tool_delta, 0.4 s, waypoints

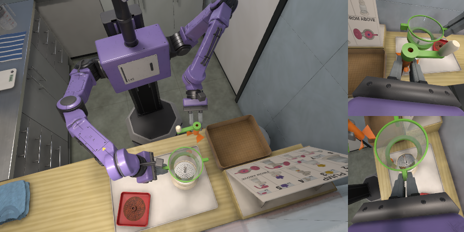R -68 724 156, 53 84 11, 20 0 -98, 11. L 66 720 323, 4 60 -80, -100 0 -5, 23. Base. Camera 950, -3 88 46, 100 4 0

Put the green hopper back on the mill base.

R466500554501501500489 L500500500500500500477 B500500500
